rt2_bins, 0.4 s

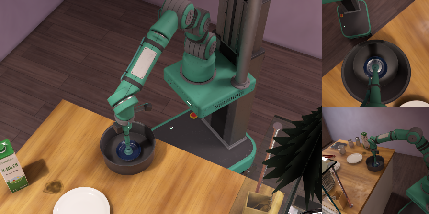R 586 256 976, 0 0 -100, 0 100 0, 0. Camera 1019 1165 2477, -34 -53 -78, -83 55 -1

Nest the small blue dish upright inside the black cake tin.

0 128 128 127 128 127 128 0
